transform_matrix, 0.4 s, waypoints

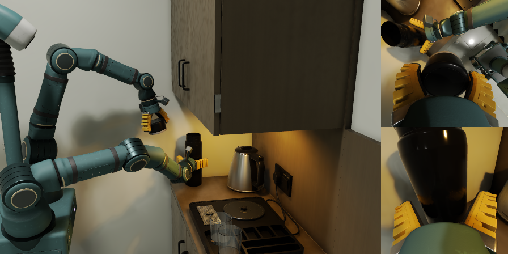R 694 329 118, 49 87 0, 87 -49 0, 87. L 523 267 303, 25 -2 -97, -78 -60 -19, 75. Camera 341 -1384 733, 19 95 -25, 98 -20 0
right matrix: 0.002 0.872 0.490 0.694 0.004 -0.490 0.872 0.329 1.000 0.000 -0.004 0.118; gripper: 0.087
left matrix: 0.573 -0.780 0.251 0.523 -0.803 -0.596 -0.020 0.267 0.165 -0.191 -0.968 0.303; gripper: 0.075

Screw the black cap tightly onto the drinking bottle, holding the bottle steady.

right matrix: 0.002 0.871 0.492 0.701 0.003 -0.492 0.871 0.341 1.000 0.000 -0.003 0.118
left matrix: 0.573 -0.781 0.251 0.523 -0.803 -0.595 -0.020 0.267 0.165 -0.190 -0.968 0.303; gripper: 0.065
